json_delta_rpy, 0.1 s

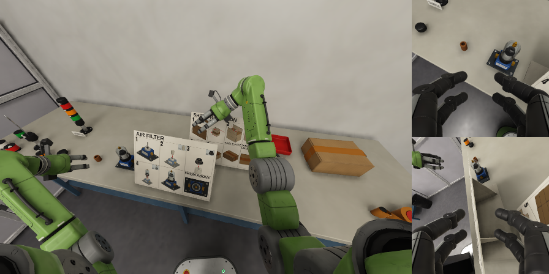R 585 -6 326, -2 74 -67, 82 -38 -44, 44, tips 19 -30 147, 18 30 147, -18 30 147, -18 -30 147. L 477 517 231, 59 13 -80, 21 -98 0, 40, tips 18 28 146, 18 -28 147, -18 -27 146, -18 28 146. Base. Head -3 44. Camera 116 -3 713, 72 -4 -70, -5 -100 0

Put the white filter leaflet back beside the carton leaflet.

{"right": {"position": {"x": 0.9, "y": 19.8, "z": -4.8}, "rotation": {"roll": 0.9, "pitch": 0.9, "yaw": 1.7}}}
